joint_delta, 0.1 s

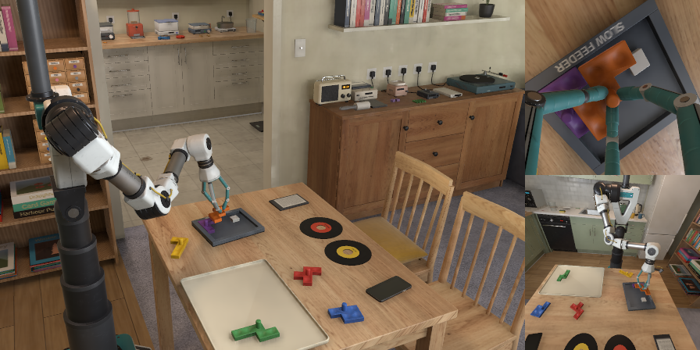R joints 33 -12 -54 75 8 -96 112, 562 158 831, 24 0 -97, 53 -84 14, 11, tips 0 -12 199, 9 7 199, -11 6 199. Torso joints 457. Base. Camera -83 -1588 1802, 39 82 -41, 90 -43 0

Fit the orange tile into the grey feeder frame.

R500500502500502500499489t499514495i484490494m517490492
